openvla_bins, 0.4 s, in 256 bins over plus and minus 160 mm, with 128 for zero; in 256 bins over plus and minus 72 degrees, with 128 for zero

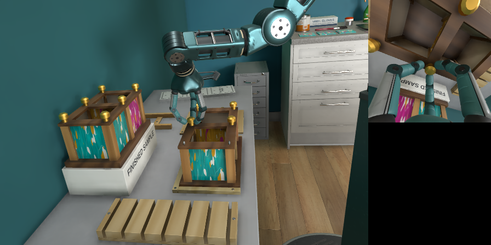R 22 -13 936, 11 91 41, -26 42 -87, 27, tips 0 -22 152, 18 11 151, -19 11 152. Base. Camera 525, -11 -91 -40

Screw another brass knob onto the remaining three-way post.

128 129 128 122 82 107 52 128 127 128 129 129 128 128 128 128 128 128 128
